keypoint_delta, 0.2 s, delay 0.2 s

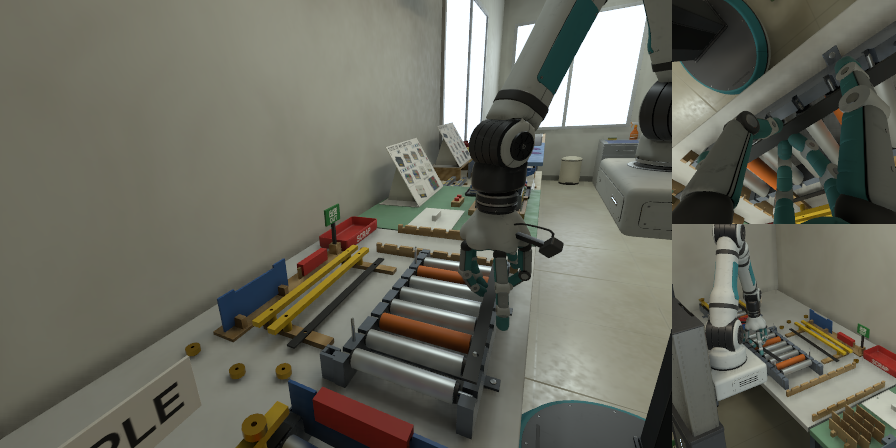R 249 312 521, 3 100 5, -86 0 51, 13, tips 0 -16 146, 90 -29 145, 7 11 145, -7 12 145, -100 -33 140. Base. Camera 421, -2 31 95, 100 8 0

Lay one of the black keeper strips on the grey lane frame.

R499504501489500507511500494t500528480i500500500m496477485r505478486l499500500 B500500500
